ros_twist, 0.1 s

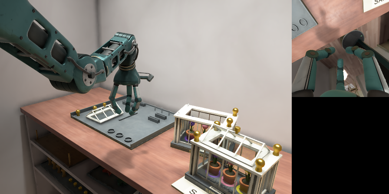R 591 -166 230, -22 1 -98, -97 7 22, 34, tips 0 -25 153, 22 13 152, -22 13 153. Base. Camera -213 -282 573, 94 5 -34, 6 -100 2

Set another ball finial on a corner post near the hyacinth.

twist: {linear: {x: 0.000, y: 0.000, z: 0.000}, angular: {x: 0.00, y: 0.00, z: 0.00}}
gripper: {position: 0.034}
thumb: {thumb_x: 0.000, thumb_y: 0.000, thumb_z: 0.000}
index: {index_x: 0.000, index_y: 0.000, index_z: 0.000}
middle: {middle_x: 0.000, middle_y: 0.000, middle_z: 0.000}
cmd_vel: {linear: {x: -0.230, y: -0.005}, angular: {z: 0.49}}
